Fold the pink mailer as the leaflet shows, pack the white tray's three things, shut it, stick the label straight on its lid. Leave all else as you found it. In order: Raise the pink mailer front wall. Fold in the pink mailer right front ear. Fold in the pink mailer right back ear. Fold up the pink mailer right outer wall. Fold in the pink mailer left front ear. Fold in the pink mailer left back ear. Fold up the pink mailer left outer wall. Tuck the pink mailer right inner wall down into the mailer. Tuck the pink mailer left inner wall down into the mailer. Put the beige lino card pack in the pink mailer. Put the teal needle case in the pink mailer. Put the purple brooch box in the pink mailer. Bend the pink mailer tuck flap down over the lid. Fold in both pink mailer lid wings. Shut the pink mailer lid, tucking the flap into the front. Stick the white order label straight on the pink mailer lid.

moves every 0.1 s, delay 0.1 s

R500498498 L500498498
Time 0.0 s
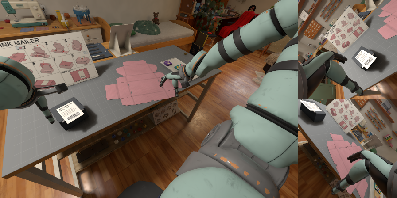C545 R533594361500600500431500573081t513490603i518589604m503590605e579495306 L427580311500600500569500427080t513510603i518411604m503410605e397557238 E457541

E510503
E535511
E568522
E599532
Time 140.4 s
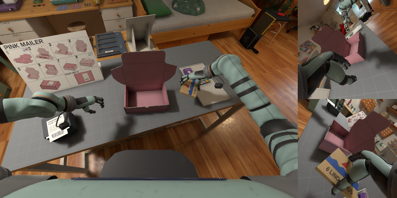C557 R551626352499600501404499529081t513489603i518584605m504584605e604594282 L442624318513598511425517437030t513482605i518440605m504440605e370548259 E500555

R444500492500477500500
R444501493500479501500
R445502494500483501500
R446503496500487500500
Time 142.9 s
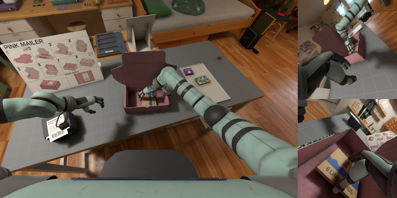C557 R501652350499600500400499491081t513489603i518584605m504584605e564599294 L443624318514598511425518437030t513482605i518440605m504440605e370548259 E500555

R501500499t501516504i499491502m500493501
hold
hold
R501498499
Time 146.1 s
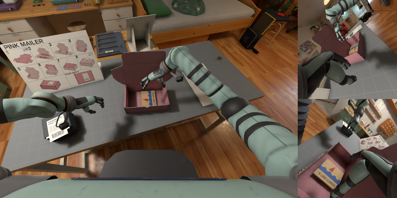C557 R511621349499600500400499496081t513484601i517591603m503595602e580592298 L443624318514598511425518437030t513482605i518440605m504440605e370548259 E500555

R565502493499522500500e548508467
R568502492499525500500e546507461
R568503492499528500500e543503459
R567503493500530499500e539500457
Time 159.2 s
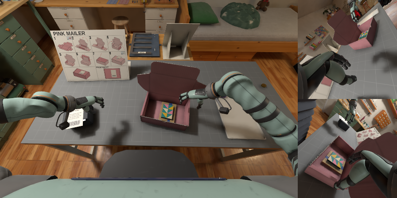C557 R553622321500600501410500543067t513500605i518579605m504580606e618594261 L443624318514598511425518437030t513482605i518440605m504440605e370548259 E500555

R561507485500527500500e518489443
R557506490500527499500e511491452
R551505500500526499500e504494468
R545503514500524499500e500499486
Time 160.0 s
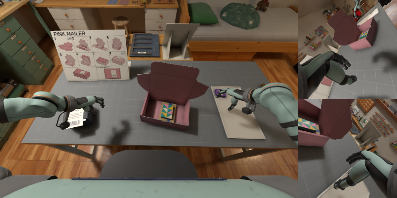C557 R598626334500600499474500596067t513500605i518579605m504580606e625591242 L443625318513598511425517437030t513482605i518440605m504440605e370548260 E500555

R531501553501526499500e485510543
R529504550501522499500e484507543
R524510541501517499500
R517518530501511499500
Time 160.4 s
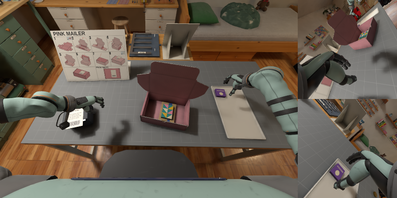C557 R611629355499600499507501600067t513500605i518579605m504580606e619594260 L443624318513598511425517437030t513482605i518440605m504440605e370548259 E500555

R511523519501507499500
R506525509
R501519503
R499509500
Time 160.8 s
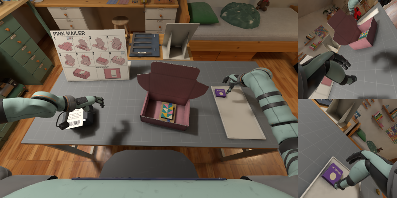C557 R615638361500600499513501599067t513500605i518579605m504580606e615596264 L442624318513598511425517437030t513482605i518440605m504440605e370548259 E500555

R500501499
hold
hold
R500506500t500496500i500504500m500503500
R499514500500499500500
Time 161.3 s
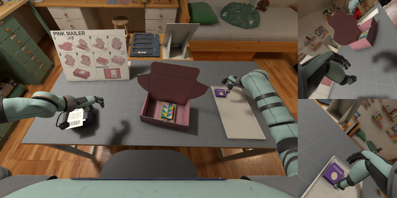C557 R615639361500600500513500599067t513500605i518579605m504580606e614597265 L443624318513598511425517437030t513482605i518440605m504440605e370548259 E500555

R499518500i500502500
R500520499
R500519499
R500515499
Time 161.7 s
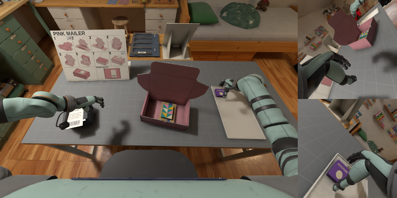C557 R615649361500600500512500599075t513496605i518583605m503583606e611600265 L443624318513598511425517437030t513482605i518440605m504440605e370548259 E500555

R500507499
hold
R500500499
hold
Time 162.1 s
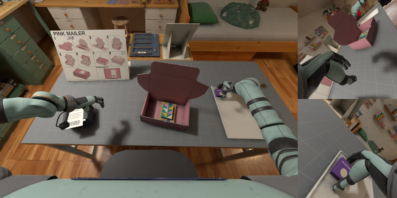C557 R615652362500600500512500599075t513495605i518582605m504583605e610600266 L443624318513598511425518437030t513482605i518440605m504440605e370548259 E500555

Rt500502500i500497500m500497500
Rt500507500i500492500m500492500
Rt500511500i500488500m500488500
Rt500510499i500489500m500488500
Rt500510499i500488500m500488500
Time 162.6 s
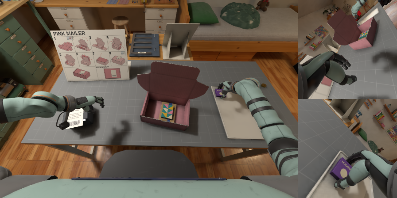C557 R615652362500600500512500599055t513504605i518571605m504573605e610600266 L443624318513598511425517437030t513482605i518440605m504440605e370548259 E500555

Rt500506500i500493500m500488500
Rt500502500i500498500m500501500
Rt500509500i500496500m500501500
Rt500515499i500493499m500500499
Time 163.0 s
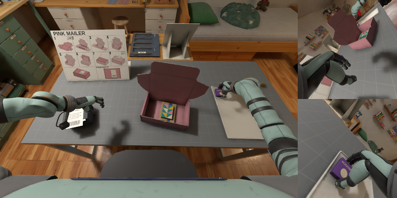C557 R615652362500600500512500599052t513505604i518569606m503569605e610600266 L443624318513598511425517437030t513482605i518440605m504440605e370548259 E500555

hold
Rt501515499i499490499m500495499
hold
Rm500495500
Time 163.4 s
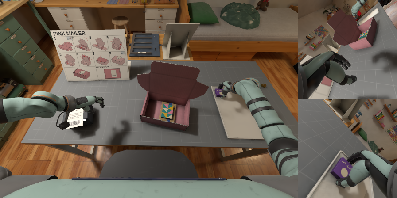C557 R615652362500600500512500599050t512507604i518569605m503570605e610600266 L443624318513598511425517437030t513482605i518440605m504440605e370548259 E500555

hold
hold
R500491499
R500481499
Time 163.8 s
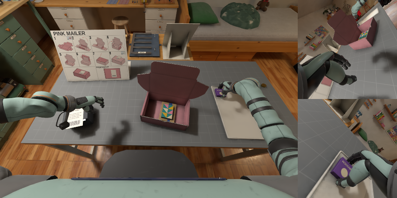C557 R614651362500600500512500599050t513507604i517569605m503570605e610600266 L443624318513598511425518437030t513482605i518440605m504440605e370548259 E500555

R500468498500499500500
R499458496500498500500
R496456491500494500500
R492460485500490500500
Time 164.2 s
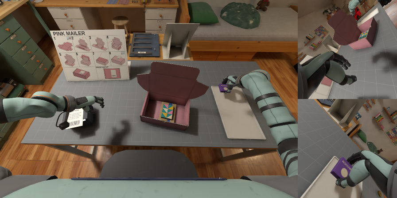C557 R613635360500600500507500600050t513507604i517569605m503570605e616595263 L443624318513598511425517437030t513482605i518440605m504440605e370548259 E500555

R487469477500487500500
R483479469499484501500
R479488461499480501500e512495471
R475495455500477501500
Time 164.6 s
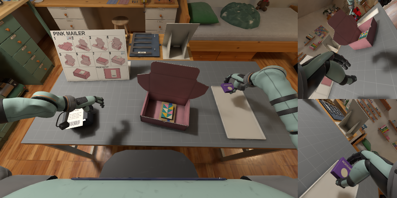C557 R608626349501600500487500599050t513507604i517569605m503570605e622592256 L443624318513598511425517437030t513482605i518440605m504440605e370548259 E500555

R472498452500474501500
R472499452499472501500
R470500455499472500500e506495474
R468500459499472501500e503498480
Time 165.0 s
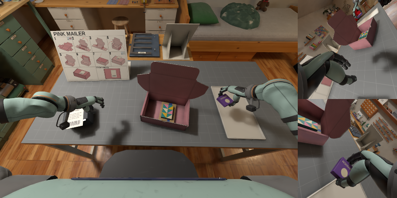C557 R595625329501600501450499586050t513507604i517569605m503570605e626590241 L443625318513598511425518437030t513482605i518440605m504440605e370548260 E500555

R463501467499473501500e501499491
R459500476499474501500e499501504
R454500487499475501500e496505519
R450501497499476500500e492509533
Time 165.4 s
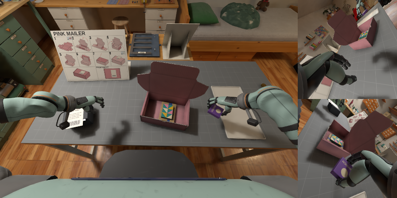C557 R578626316501600501420500560050t513507604i517569605m503570605e626589237 L443624318513598511425517437030t513482605i518440605m504440605e370548260 E500555

R447501505499477500500e486512542
R446500510499479501500e480513546
R446501513500483501500e475514546
R446503514500488501500e471515543
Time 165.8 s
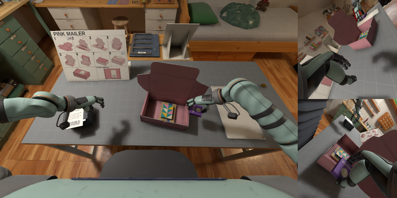C557 R555627319501600500405501531050t513507604i517569605m503570605e620595253 L443625318513598511425517437030t513482605i518440605m504440605e370549259 E500555

R449504514500493501500e468515537
R453504515e467513531
R462504513e471510523
R473503509
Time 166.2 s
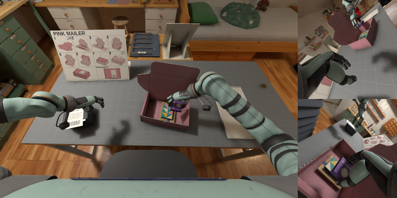C557 R534630326501600500402501522050t513507604i517569605m503570605e607600270 L443624318513598511425517437030t513482605i518440605m504440605e370548259 E500555

R486501504
R496499501
hold
hold
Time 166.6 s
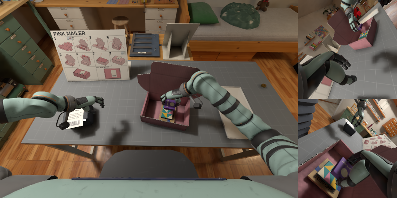C557 R529631328500600500402500522050t513507604i517569605m503570605e601602274 L443625318514598511425518437030t513482605i518440605m504440605e370548259 E500555

R500506499
R499513499
R500518499
R500520499
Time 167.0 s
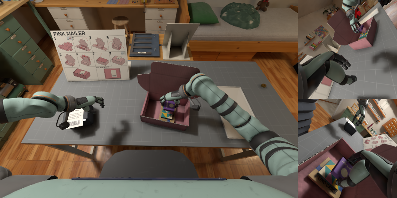C557 R528635328500600500402500522050t513507604i517569605m503570605e601603273 L443625318513598511425517437030t513482605i518440605m504440605e370548259 E500555

R501519499
R501517499
R500513499
R500509499
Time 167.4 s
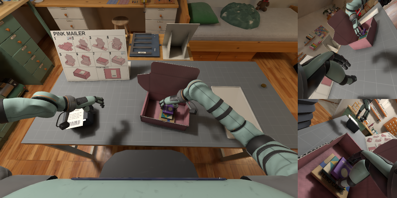C557 R528644328500600500402500522050t513507604i517569605m503570605e598607270 L443624318513598511425518437030t513482605i518440605m504440605e370548259 E500555

R501504499
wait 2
Rt500507500i500495500m500498500
Rt500499500i500499500m500499500
Ri500501500m500501500
Rt500499500i500502500m500502500
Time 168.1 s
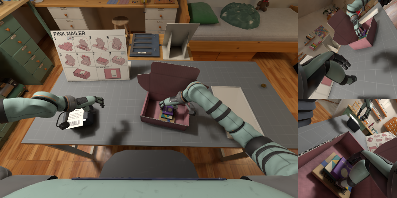C557 R528646328500600500402500522053t513505604i517570605m503571605e598608270 L443625318514598511425518437030t513482605i518440605m504440605e370548259 E500555

Rt500499500i500502500m500503500
Rt500498500i500503500m500503500
Rt500494500i500507500m500507500
Rt500495500
Rt500497500
Rm500501500
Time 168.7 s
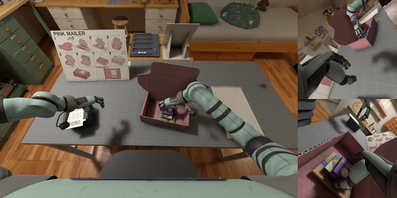C557 R528646328500600500403500522065t512500604i517577605m503578605e598608270 L443625318514598511425518437030t513482605i518440605m504440605e370548259 E500555

R501494499e498501500
R501487499
R500479499
R500471499
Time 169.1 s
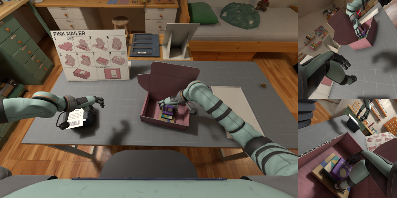C557 R528642328500600500403500522067t512499604i517578605m503579605e598606271 L443625318514598511425518437030t513482605i518440605m504440605e370548259 E500555

R501467499
R501466499
R500473499
R500487499
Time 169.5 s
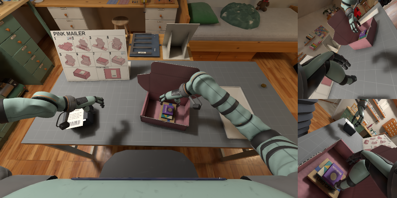C557 R528628328500600500403500522067t512499604i517578605m503579605e602600276 L443625318514598511425518437030t513482605i518440605m504440605e370548259 E500555

hold
R501499499
hold
B497500495
B488501481
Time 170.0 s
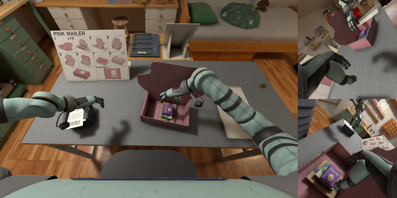C557 R528627328500600500402500522067t512499604i517578605m503579605e602600276 L443625318514598511425518437030t513482605i518440605m504440605e370548259 E500555

B476502464
B467503451
B464503445
B465503447
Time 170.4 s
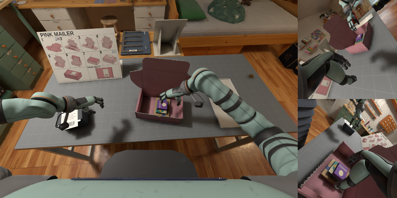C557 R528627327500600500402500522067t512499604i517578605m503579605e604600270 L442624317513598511425517437030t513482605i518440605m504440605e370548258 E500555

B471502457
B482501473
hold
hold
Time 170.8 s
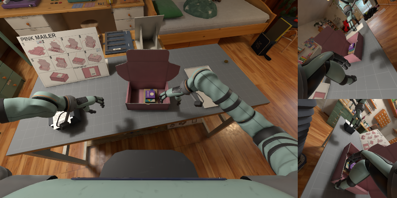C556 R528626329500600501402500522067t512499604i517578605m503579605e602600279 L443624319513598512425518437030t513482605i518440605m504440605e370549262 E500555

hold
hold
hold
hold
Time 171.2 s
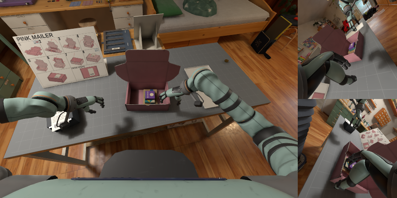C557 R528627328500600500403500522067t512499604i517578605m503579605e603600275 L443625318514598511425517437030t513482605i518440605m504440605e370548258 E500555

hold
hold
hold
hold
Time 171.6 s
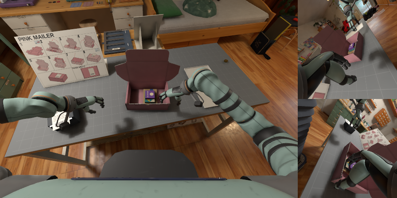C557 R528627328500600500402500522067t512499604i517578605m503579605e602600277 L443624318514598511425518437030t513482605i518440605m504440605e370548260 E500555

R501497502t500505500i500496500m500495500 L506488505501498500500
R502497505500499501500t500511500i500490500m500490500 L512477513501495500500
R502497508500497501500t500512500i500488500m500488500 L517468522502491499500
R502496511501496502500t500504500i500499500m500499500 L522461529503488499500
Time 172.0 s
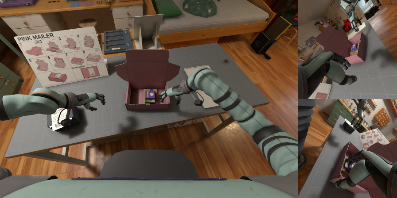C557 R529627330500600500402500522057t513504604i517574605m503574605e602600277 L445620321513598512427518434030t513482605i518440605m504440605e371549261 E500555

R502496513501496502500t500508500i500496500m500498500 L524458533503485499500
R502497514500496502500t500503500m500497500 L525455534504482498500
R502498514500495502500i500497500m500497500 L526453532505480498500
R502500513501495502500i500499500m500498500 L528453528505479498500
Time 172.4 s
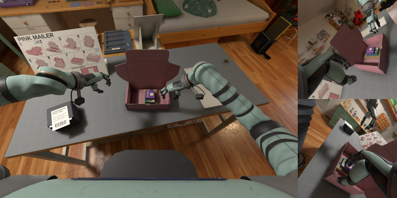C557 R529626335497600500401497515042t513513605i517567606m503568605e600598281 L455602336512597519444522420030t513482605i518440605m504440605e375552271 E500555

R502503512501495503500m500499500 L529453525506479498500
R502506510501494503500 L530456525506479498500
R502509508501495502500 L532464529505480499500e543494548
R501511505500496502500 L533474533504483499500
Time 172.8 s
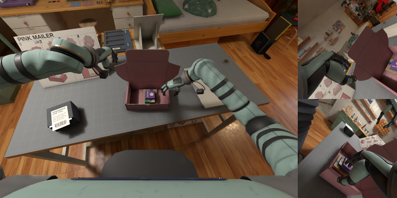C557 R529627341493600500400493506041t513513604i517566606m503566605e597597284 L467582349507595529473530408030t513482605i518440605m504440605e387554290 E500555

R500511502500496502500 L534484536504485499500
R501510500501497501500 L533493536503487500500
R501508500501498501500 L527499529503491500500
R500505499 L519501519502495500500
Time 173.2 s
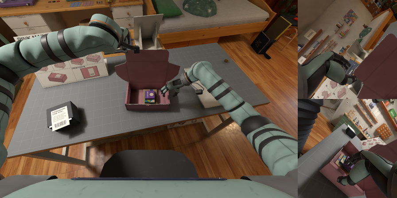C557 R530634343490599500401490500041t513513604i517566606m503566605e594599283 L483575367500594534498534406030t513482605i518440605m504440605e412553308 E500555

R499502498500499500500 L509501509
hold
L498500499501500500500
hold
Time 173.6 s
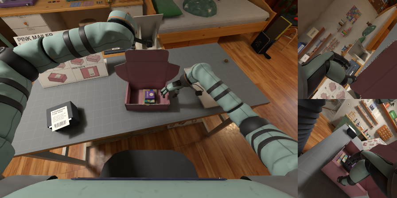C557 R529635343489599500401489499041t513513604i517566606m503566605e593600283 L486575371499594535500535406030t513482605i518440605m504440605e416554310 E500555

L500499499
hold
R500502499t500505500i500495500m500495500 L500504498501500500500t500498500
R499509499 L499513497t500494499i500503500m500501500
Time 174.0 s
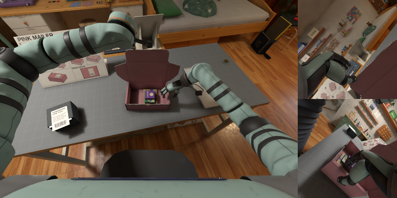C557 R530635343489599500401489499041t513513604i517566606m503566605e594600284 L486576371499593536501536407030t513482605i518440605m504440605e416554310 E500555

R499514499i500494500m500495500 L499519497502500500500t500497500i500502500
R499515499t500504500i500494500m500495500 L499520498503500500500t500497499
R499511498t500504500m500495500 L499516498t500494499i500504500m500502500
R499504498t500504500m500497500 L500507498t499500500i501500500m500499500
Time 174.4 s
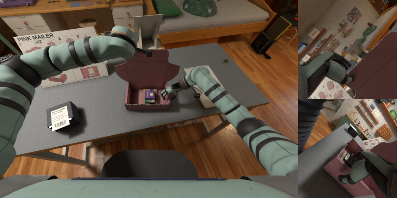C557 R529641343489599499401489499029t513518605i517559606m503560605e592602283 L486583371499592539501539408024t513478604i518442605m504441605e415559309 E500555

R500500499t500504499i500496499m500498499 Lt500496500i500503500m500501500
Rt500501500i501500500m500499500 Lt500504501i500499500
hold
Ri500501500
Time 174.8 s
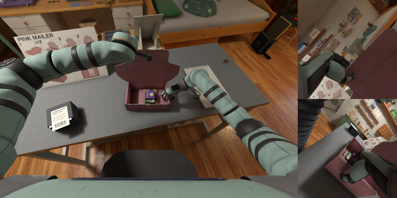C557 R529643343489599500401489499021t513522604i518555605m503556605e591602282 L486586370499592539501539408020t513475604i518444605m504441605e415560309 E500555

hold
R499498499500501500500t500501500
hold
hold
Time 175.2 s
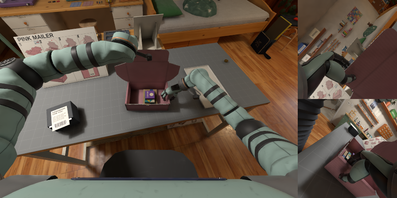C557 R529642343489599500401489500022t513522605i518556605m503556605e591602282 L486586370499592539501539408024t513479605i518443605m504442605e415560309 E500555

Rt500503500i500498500m500497500 Lt500496500i500502500m500502500
Rt500505500i500496500m500495500 Lt500494500i500505500m500504500
Rt500505500i500496500m500495500 Lm500504500
Rt500505500i500496500m500495500 Lt500495500i500505500m500504500
Rt500504500i500496500m500495500 Lt500495500i500505500m500504500
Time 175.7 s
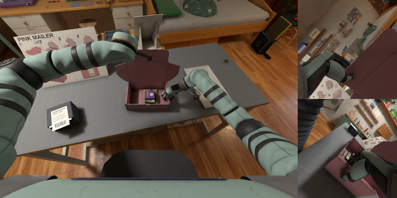C557 R529642343489599500401489500014t513526605i518553605m503552605e591602282 L486586370499592539501539408016t513474605i518446605m504445605e415560309 E500555

Rt500504500i500496500m500494500 Lt500495500i500505500m500504500
Rt499500500i500495500m500499500 Lt500495500i500505500m500504500
Ri500495500m500500499 Lt500495500i500505500m500504500
Rt500508498i500497499m500496498 Lt500495500i500506500m500504500
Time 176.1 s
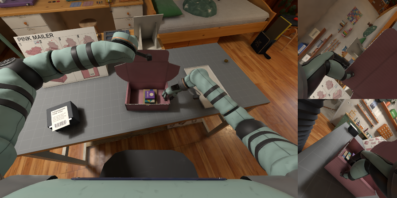C557 R529642343489599500401489500008t513528605i518549606m503548606e591602282 L486586370499592539501539408005t513469605i518452605m504450605e415560309 E500555

Rt502521492i499490495m501491496 Lt500499499i500501499m500504500
Rt504531485i499483491m501488495 Lm500505500
Rt505532483i499481490m501487494 Lt500491497i499507498m500501499
Lt502478492i499514495m500504497
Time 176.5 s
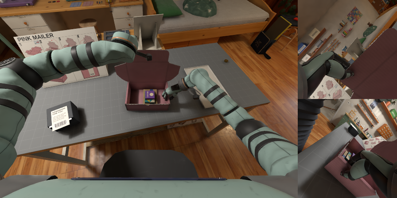C557 R529643343489599500401489500004t513531604i516547605m504547606e591602282 L486586370499592539501539408001t513468605i518454605m504454606e415560309 E500555

Lt504468485i498522491m500508495
Rm499487493 Lt505466481i497524487m500510494
Lt504468481
Li497524487
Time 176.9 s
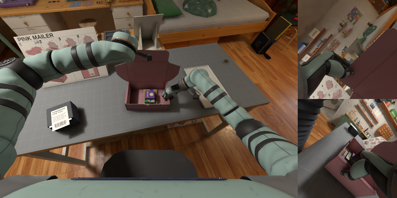C557 R529642343489599500401489500003t514531604i517547605m506547606e591602282 L486586370499592539501539408000t513465605i518455606m503454605e415560309 E500555

Lt505468481
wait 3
L499498499
hold
hold
L499499494508500500500e496503498
L499501490515500500500
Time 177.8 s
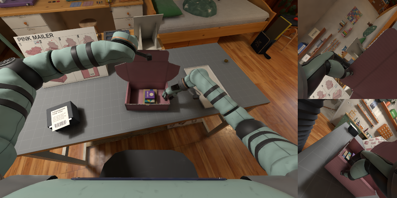C557 R529642343489599500401489500003t514531604i517547605m506547606e591602282 L486586370499592540501540408000t512465604i518455606m502454605e415560309 E500555

R500498498 L499502489517500500500
L499503489518500500500
L499506489520500500500
L499509488521500501500e498519492
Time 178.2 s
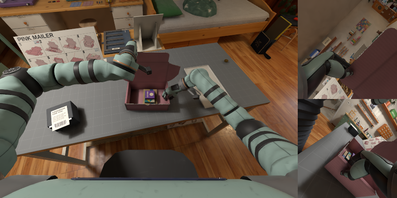C557 R529642343489599500401489500003t514531604i517547605m506547606e591602282 L486586366500575566501566425000t512464604i518455606m502454605e413568305 E500555

L499512489521500501500e499518493
L499516491521500500500t505469483i497525487m502511494e501521492
L499520492521500500500e504523492
Rm498486492 L499524494521500501500e507523492
